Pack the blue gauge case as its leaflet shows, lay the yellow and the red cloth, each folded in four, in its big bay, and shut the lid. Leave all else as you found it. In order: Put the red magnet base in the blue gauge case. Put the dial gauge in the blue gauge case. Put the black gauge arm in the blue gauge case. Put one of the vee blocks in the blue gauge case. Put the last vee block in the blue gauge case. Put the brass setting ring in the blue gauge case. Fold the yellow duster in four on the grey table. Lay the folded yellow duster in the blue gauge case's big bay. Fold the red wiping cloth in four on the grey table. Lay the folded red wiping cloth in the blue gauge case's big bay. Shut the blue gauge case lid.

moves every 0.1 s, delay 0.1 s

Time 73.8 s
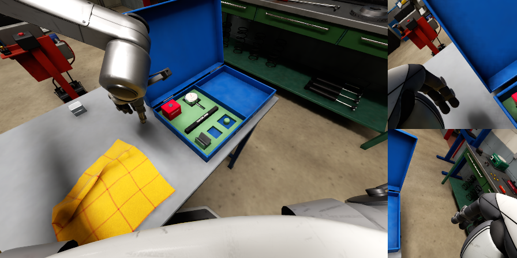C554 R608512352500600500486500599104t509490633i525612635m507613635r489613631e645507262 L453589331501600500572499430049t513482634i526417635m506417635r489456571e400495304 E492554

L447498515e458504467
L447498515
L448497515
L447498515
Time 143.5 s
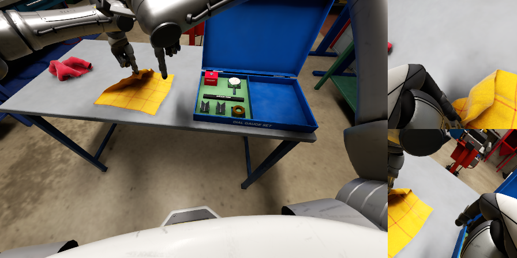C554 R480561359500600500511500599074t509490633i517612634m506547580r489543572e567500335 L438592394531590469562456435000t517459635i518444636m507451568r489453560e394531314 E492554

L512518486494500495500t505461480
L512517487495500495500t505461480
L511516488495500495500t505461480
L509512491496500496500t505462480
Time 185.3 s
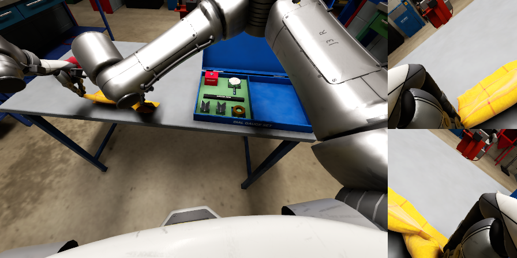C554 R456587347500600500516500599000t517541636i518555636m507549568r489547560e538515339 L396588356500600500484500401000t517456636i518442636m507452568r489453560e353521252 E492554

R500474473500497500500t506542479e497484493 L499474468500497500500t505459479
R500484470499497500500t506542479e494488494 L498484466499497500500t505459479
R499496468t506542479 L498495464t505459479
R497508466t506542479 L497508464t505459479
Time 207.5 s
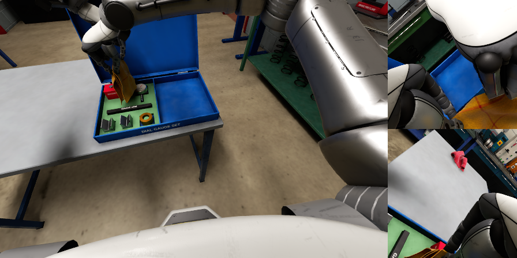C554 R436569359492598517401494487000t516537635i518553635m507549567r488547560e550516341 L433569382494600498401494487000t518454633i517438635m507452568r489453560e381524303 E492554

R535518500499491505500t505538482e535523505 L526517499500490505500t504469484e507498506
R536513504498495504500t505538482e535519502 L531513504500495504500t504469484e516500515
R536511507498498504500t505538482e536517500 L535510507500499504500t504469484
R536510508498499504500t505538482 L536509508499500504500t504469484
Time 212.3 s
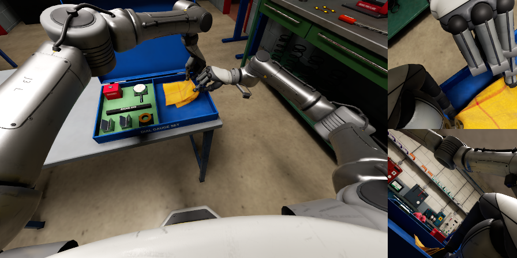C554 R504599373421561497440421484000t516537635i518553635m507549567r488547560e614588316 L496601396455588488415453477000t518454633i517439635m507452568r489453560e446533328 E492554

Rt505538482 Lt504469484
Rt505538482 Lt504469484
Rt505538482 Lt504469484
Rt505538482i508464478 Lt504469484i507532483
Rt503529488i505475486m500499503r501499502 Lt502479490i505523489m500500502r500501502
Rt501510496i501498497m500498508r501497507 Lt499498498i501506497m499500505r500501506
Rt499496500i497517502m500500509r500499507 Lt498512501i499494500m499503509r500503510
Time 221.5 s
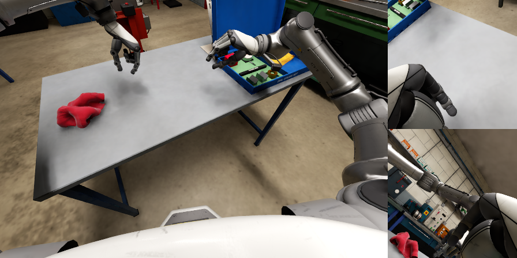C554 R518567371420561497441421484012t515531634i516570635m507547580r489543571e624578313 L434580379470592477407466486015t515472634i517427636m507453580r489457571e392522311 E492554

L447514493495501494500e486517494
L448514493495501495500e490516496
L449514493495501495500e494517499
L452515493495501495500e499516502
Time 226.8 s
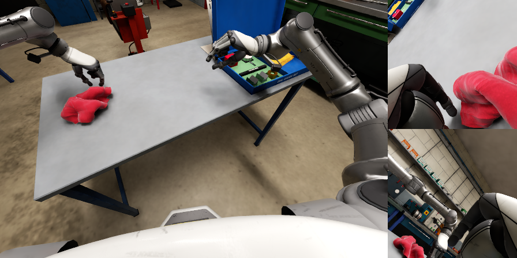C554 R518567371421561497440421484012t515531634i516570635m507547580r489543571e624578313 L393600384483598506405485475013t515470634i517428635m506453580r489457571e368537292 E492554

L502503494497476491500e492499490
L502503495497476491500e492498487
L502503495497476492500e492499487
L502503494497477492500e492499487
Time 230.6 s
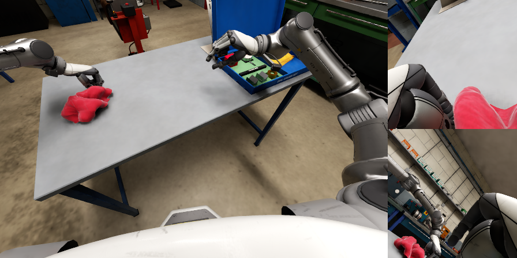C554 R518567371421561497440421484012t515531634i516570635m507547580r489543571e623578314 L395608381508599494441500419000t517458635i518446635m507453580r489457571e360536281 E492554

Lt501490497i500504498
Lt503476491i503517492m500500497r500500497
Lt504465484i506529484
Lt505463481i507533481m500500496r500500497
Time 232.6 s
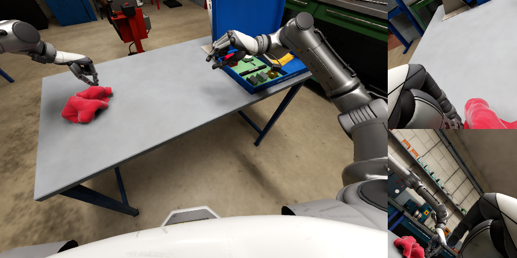C554 R518567371421561497440421484012t515531634i516570635m507547580r489543571e624578313 L395596380509599494441500419000t518455634i520444635m507451565r489453559e360531279 E492554

L496500498507507495500t497519500i498480501m500502513r500503511
L493500497510510492500t497519501i498480502
L490501497513513490500t498512501r500501505
L489502497515515489500t500503500i499496500m500500502
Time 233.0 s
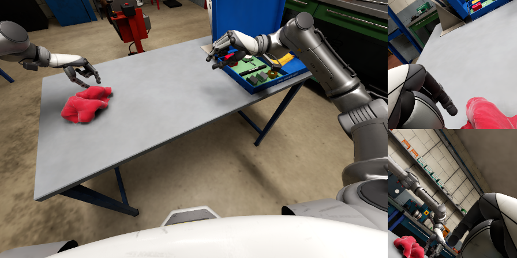C554 R518567371421561497440421484012t515531634i516570635m507547580r489543571e624578313 L393596380517598505432515428018t515473634i517425636m507453578r489456569e358535276 E492554

L489503497515516488500m500500502
L490504497514516487500t500499500
L491507498513515486500
L492510499511515487500e514543518
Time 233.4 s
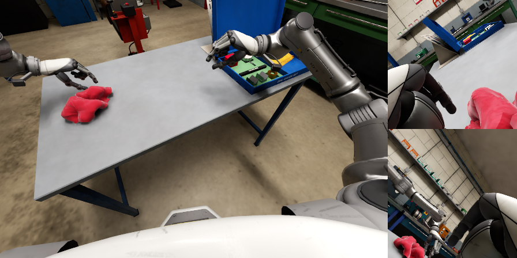C554 R518567371421561497440421484012t515531634i516570635m507547580r489543571e624578313 L389598380537591520423542452020t515474634i517423636m507453580r489457571e357548275 E492554

L493511499508513489500t500499500e519543524
L495512499505510490500e521532525
L498509498503507493500e518520522
L501505498501505496500e514512517
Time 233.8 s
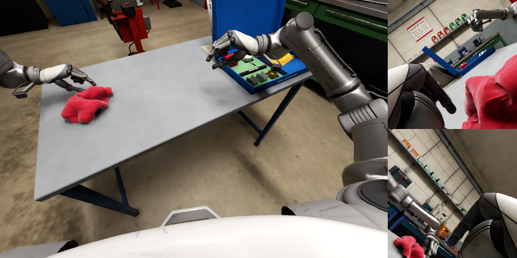C554 R518567371421561497440421484012t515531634i516570635m507547580r489543571e624578313 L387602380555580522425559471019t515473634i517423636m507453580r489457571e363564282 E492554

L501501499
hold
L501498499500500500500
L501499498
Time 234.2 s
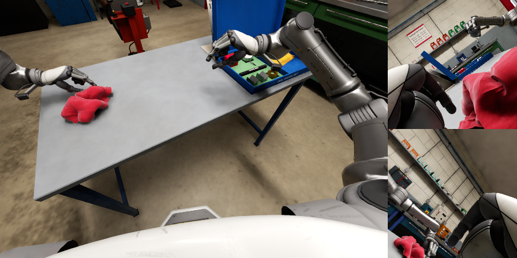C554 R518567371421561497440421484012t515531634i516570635m507547580r489543571e624578313 L387603380558579521426561473019t515473634i517423636m507453580r489457571e366567285 E492554

hold
hold
L503497499497497503500
L505495500494493507500
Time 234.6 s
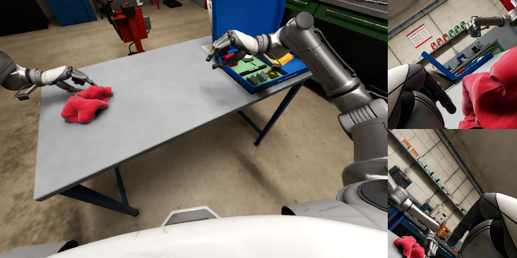C554 R518567371421561497440421484012t515531634i516570635m507547580r489543571e624578313 L387603380557579521426561472019t515473634i517423636m507453580r489457571e366567285 E492554

L508493500491489511500
L510493500488485515500
L512493501487484516500
L512493502487483516500
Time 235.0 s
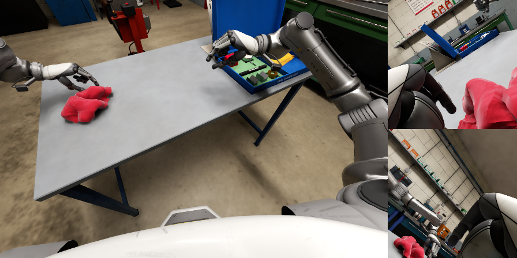C554 R518567371421561497440421484012t515531634i516570635m507547580r489543571e624578313 L390602380539591516423541451019t515473634i517423636m507453580r489457571e360560278 E492554

L512495502487483515500
L512499502487484513500
L513504502487485511500
L512508502488487509500e508486515
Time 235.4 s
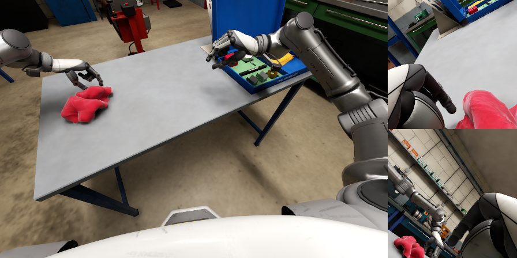C554 R518567371421561497440421484012t515531634i516570635m507547580r489543571e624578313 L394601381517599502432513427019t515473634i517423636m507453580r489457571e357548276 E492554

L509509501492491506500e507491513
L505509499496495503500
L502509498
L501508498
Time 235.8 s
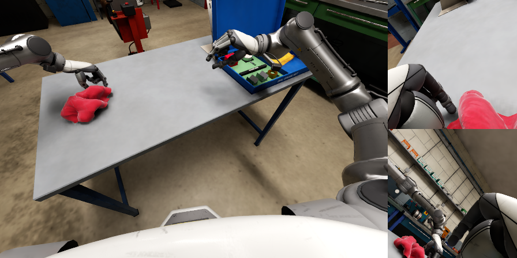C554 R518567371421561497440421484012t515531634i516570635m507547580r489543571e624578313 L396605381510599493441500419019t515473634i517423636m507453580r489457571e359543280 E492554

L500506498500500500500i499501500
L500504498
Lt500499501i500502500
L500503499i500503499
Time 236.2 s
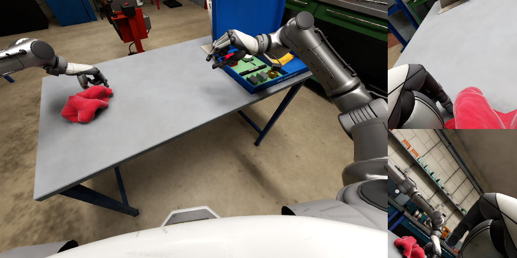C554 R518567371421561497440421484012t515531634i516570635m507547580r489543571e624578313 L396607381510599493441500419019t515473634i516423636m507453580r489457571e359545280 E492554

Li500504499
Li500502499
Lt500498500i500502500
Lt501495500i500504500
Li500504500
Lt501494500i500505500
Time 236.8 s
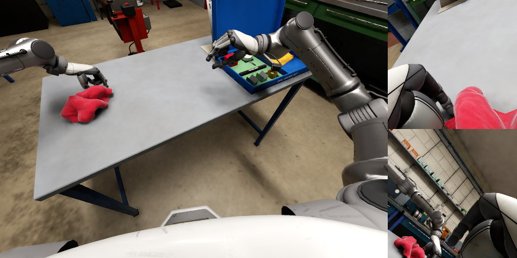C554 R518567371421561497440421484012t515531634i516570635m507547580r489543571e623578314 L396607381509599492441499419015t515471635i516428635m507453580r489457571e359545281 E492554

Lt501494500i500505500
Li500505500
Lt501494500i501506500
Lt501494500i501505500
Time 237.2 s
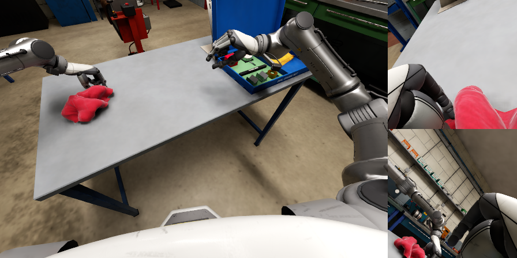C554 R518567371421561497440421484012t515531634i516570635m507547580r489543571e623578314 L396607381509599492441499419007t516466635i517434636m507453580r489457571e359545281 E492554

Lt501494500i501506500
Lt501494500i500506500
Lt501493500i500506500
Lt501493499i501506499
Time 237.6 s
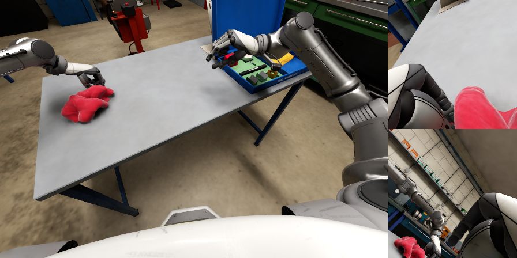C554 R518567371421561497441421484012t515531634i516570635m507547580r489543571e623578314 L396607381509599493441500419000t517461635i517440636m507453580r489457571e359545281 E492554

Lt501497499i501507498
Lt501489497i501509497
Lt503476491i504522491m500500497r500499498
Lt505463483i507534482r500500497
Lt505461480i508537479m500500496r500500497
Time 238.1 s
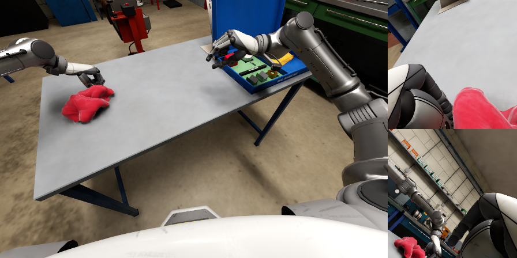C554 R518567371421561497441421484012t515531634i516570635m507547580r489543571e623578314 L396607381509599493441500419000t517458635i518443636m507453579r489456570e359545281 E492554

Lt505461480i508537479m500500497r500500497
Lt505461480m500500497r500500497
Lt505461480m500500497r500500497
Lt505461480m500500497r500499497
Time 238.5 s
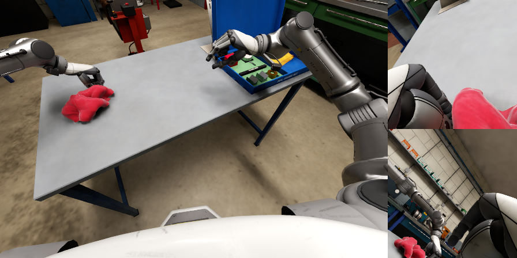C554 R518567371421561497441421484012t515531634i516570635m507547580r489543571e623578314 L396607381509599493441500419000t517457635i518443636m507453575r489456566e359545280 E492554

Lt505461480m500500497r500499497
Lt505461480m500500497r500499497
Lt505461480m500500497
L500501499t505461480m500499497r500499498
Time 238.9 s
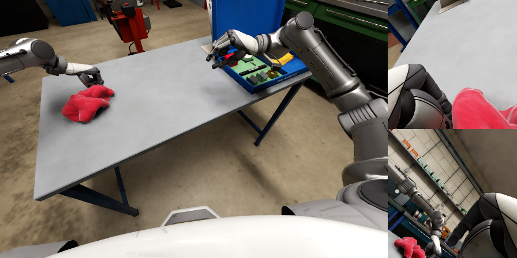C554 R518567371421561497440421484012t515531634i516570635m507547580r489543571e623578314 L396607381509599493441500419000t517457635i518443636m507453571r489455562e359545280 E492554

L500499499t505461480
L500494499t505461480m500499499r500499499
L500489499t505461480
L500483499t505461480
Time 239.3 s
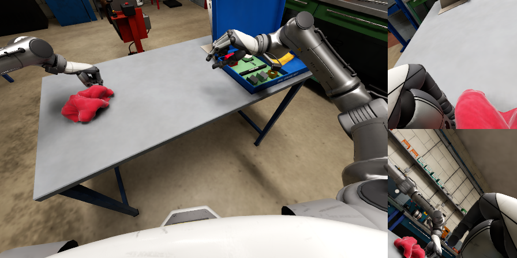C554 R518567371421561497440421484012t515531634i516570635m507547580r489543571e624578313 L396606381510599493441500419000t517457635i518443636m507452568r489454560e360544280 E492554

L500478500t505461480
L500476500t505461480
L500476500t505461480
L500480500t505461480
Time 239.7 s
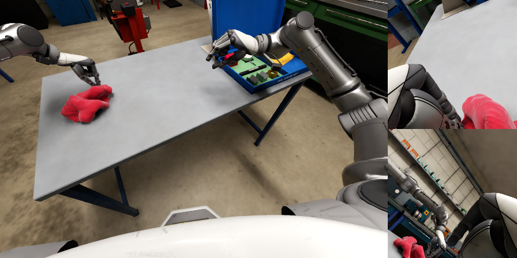C554 R518567371421561497440421484012t515531634i516570635m507547580r489543571e624578313 L396597381510599493441500419000t517457635i518443636m507452568r489454560e359541280 E492554

L500486500t505461480
L500493500t505461480
Lt505461480
Lt505461480
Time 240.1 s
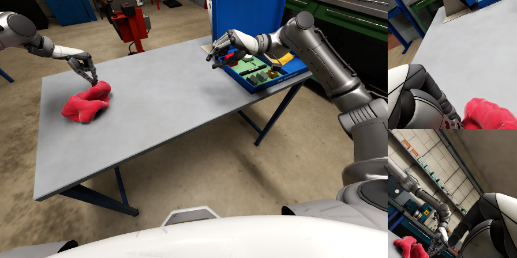C554 R518567371421561497440421484012t515531634i516570635m507547580r489543571e624578313 L396592382510599493441500419000t517457635i518443636m507452568r489454560e360539280 E492554

Lt505461480
L501498499t505461480
L502493499t505461480
L504487499t505461480
L508477499t505461480e503490503
L512467498t505461480e504485504
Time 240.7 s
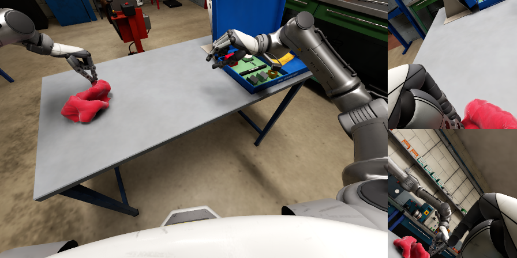C554 R518567371421561497440421484012t515531634i516570635m507547580r489543571e624578313 L397590382510599493441500419000t517457635i518443636m507452568r489454560e360538280 E492554

L515457498t505461480e506481507
L516452499t505461480
L517448499t505461480
L518448499t505461480
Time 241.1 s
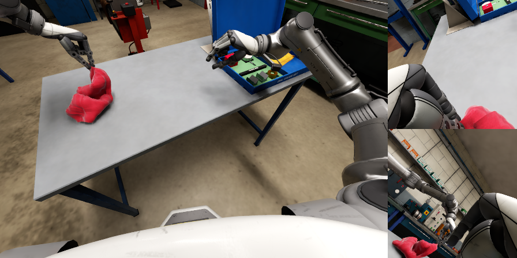C554 R518567371421561497440421484012t515531634i516570635m507547580r489543571e624578313 L403573382509599493441500419000t517457635i518443636m507452568r489454560e361530281 E492554

L518449499t505461480
L519450499t505461480e513479511
L522450499t505461480
L523450498t505461480
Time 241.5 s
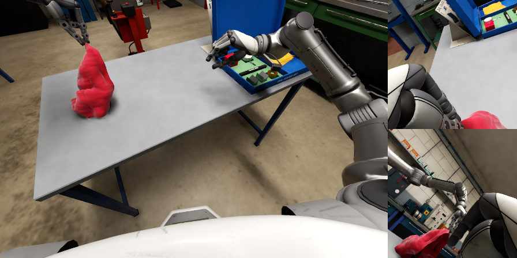C554 R518567371421561497440421484012t515531634i516570635m507547580r489543571e624578313 L410551382510599493441500419000t517457635i518443636m507452568r489454560e365521284 E492554

L525452498t505461480
L526453499t505461480
L526453499t505461480e522477515
L525453498t505461480e524475514
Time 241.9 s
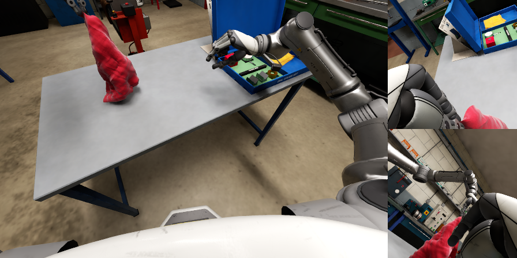C554 R518567371421561497440421484012t515531634i516570635m507547580r489543571e624578313 L421530382510599493441500419000t517457635i518443636m507452568r489454560e372513289 E492554

L522458498t505461480e523479513
L519465498t505461480e521484512
L513475499t505461480e516488509
L508485499t505461480
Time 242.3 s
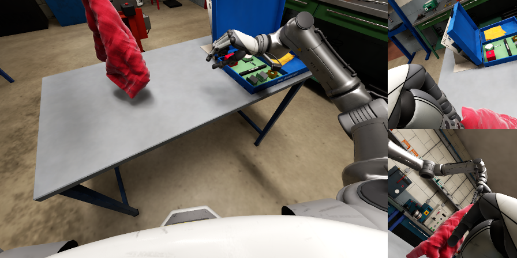C554 R518567371421561497441421484012t515531634i516570635m507547580r489543571e623578313 L431512382510599493441500419000t517457635i518443636m507452568r489454560e381503294 E492554

L503493499t505461480
Lt505461480
Lt505461480
Lt505461480
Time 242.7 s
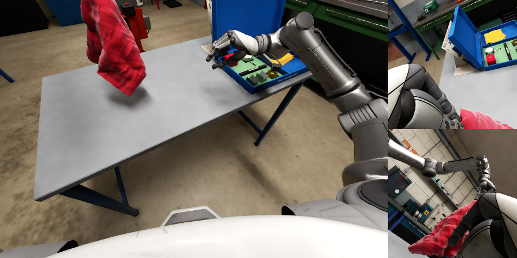C554 R518567371421561497441421484012t515531634i516570635m507547580r489543571e623578313 L433508382510599493441500419000t517457635i518443636m507452568r489454560e383501295 E492554

L500499498t505461480
Lt505461480
Lt505461480
Lt505461480
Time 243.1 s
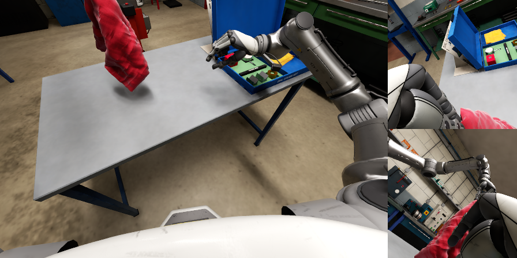C554 R518567371421561497441421484012t515531634i516570635m507547580r489543571e623578313 L433509382510599493441500419000t517457635i518443636m507452568r489454560e383501295 E492554

Lt505461480
Lt505461480
Lt505461480
Lt505461480
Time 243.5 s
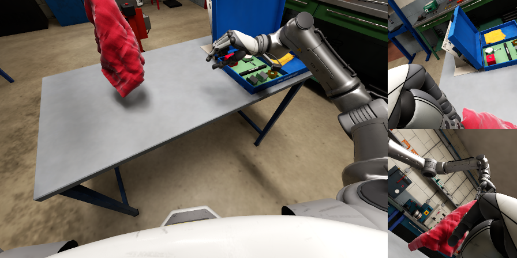C554 R518567371421561497441421484012t515531634i516570635m507547580r489543571e624578313 L433509382510599493441500419000t517457635i518443636m507452568r489454560e383501295 E492554

Lt505461480
Lt505461480
Lt505461480
Lt505461480
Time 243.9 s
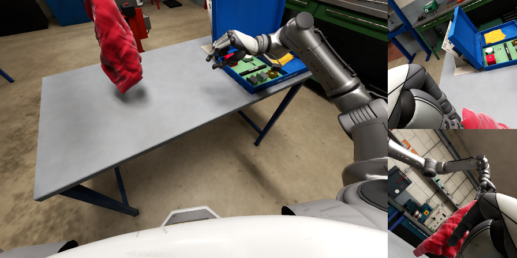C554 R518567371421561497441421484012t515531634i516570635m507547580r489543571e623578313 L433509382510599493441500419000t517457635i518443636m507452568r489454560e383501295 E492554

Lt505461480
Lt505461480
Lt505461480
Lt505461480
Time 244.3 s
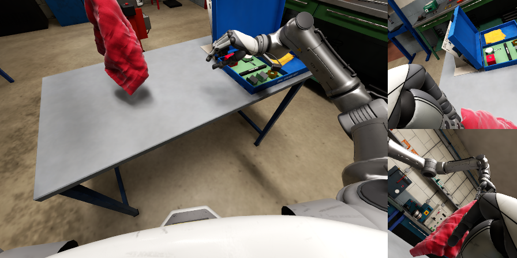C554 R518567371421561497441421484012t515531634i516570635m507547580r489543571e623578313 L433509382510599493441500419000t517457635i518443636m507452568r489454560e383501295 E492554

Lt505461480
Lt505461480
Lt505461480
Lt505461480
